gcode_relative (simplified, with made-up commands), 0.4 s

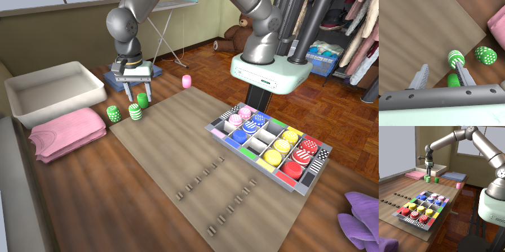R 644 -100 116, 0 0 -100, 71 -71 0, 55. Camera 862 387 450, -49 -53 -69, -73 69 -1

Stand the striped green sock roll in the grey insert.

G91 G1 X14.6 Y-33.1 Z-16.1
